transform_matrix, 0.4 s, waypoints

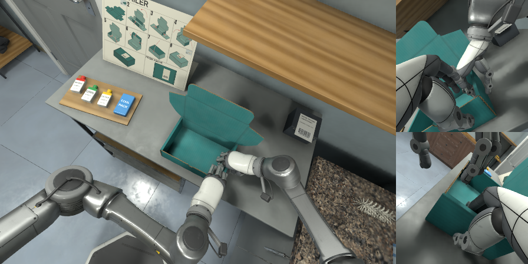R 661 -266 30, 2 12 -99, 15 98 12, 9, tips 17 40 133, 25 65 135, 7 65 135, -12 65 131. L 578 -229 106, 39 -5 -92, -91 12 -40, 51, tips 13 -18 134, 24 -84 136, 7 -84 135, -11 -85 131. Base. Camera 451 -132 738, 41 2 -91, 31 -94 12
right matrix: -0.989 0.146 0.018 0.661 0.147 0.982 0.119 -0.266 0.000 0.121 -0.993 0.030; gripper: 0.009; thumb: 0.017 0.040 0.133; index: 0.025 0.065 0.135; middle: 0.007 0.065 0.135; ring: -0.012 0.065 0.131
left matrix: -0.136 -0.909 0.395 0.578 -0.991 0.124 -0.055 -0.229 0.001 -0.398 -0.917 0.106; gripper: 0.051; thumb: 0.013 -0.018 0.134; index: 0.024 -0.084 0.136; middle: 0.007 -0.084 0.135; ring: -0.011 -0.085 0.131
base: 0.000 0.000 0.000

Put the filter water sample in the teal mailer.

right matrix: -0.963 0.268 0.028 0.642 0.269 0.956 0.115 -0.283 0.004 0.118 -0.993 0.124; gripper: 0.033; thumb: 0.015 0.026 0.134; index: 0.025 0.076 0.135; middle: 0.007 0.076 0.135; ring: -0.012 0.076 0.131
left matrix: -0.406 -0.863 0.302 0.570 -0.913 0.401 -0.082 -0.104 -0.050 -0.309 -0.950 0.148; gripper: 0.054; thumb: 0.012 -0.016 0.134; index: 0.024 -0.087 0.136; middle: 0.006 -0.086 0.135; ring: -0.011 -0.087 0.131
base: 0.000 0.000 -0.001
